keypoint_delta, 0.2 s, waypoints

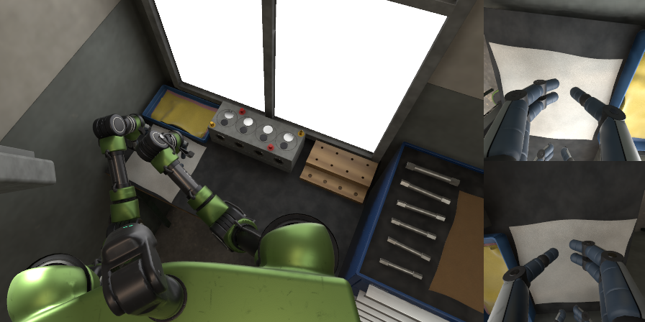R -308 1185 589, 0 100 0, -44 0 -90, 16, tips 0 -17 145, 12 16 147, -12 16 147. L -450 1185 663, 0 100 0, 45 0 89, 16, tips 0 17 145, 12 -16 147, -12 -16 147. Base. Camera 1247, -6 90 44, 100 7 0

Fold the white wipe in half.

R500504500512500524487500474t500483500i500517500m500517500 L500504501513500524488500474t500517500i500483500m500483500 B500500500
